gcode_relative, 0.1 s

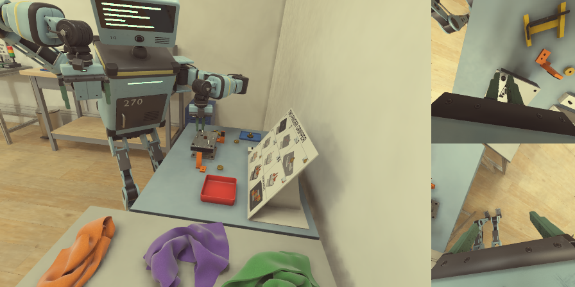R 407 -288 293, 0 0 -100, 0 -100 0, 110. L 372 186 91, 0 0 -100, 53 85 0, 16. Base. Camera 1234 -396 531, -70 56 -45, 60 80 7

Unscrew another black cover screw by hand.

T2 G91 G1 X0.0 Y0.0 Z0.0 A0.0 B0.0 C-10.7 S16.3
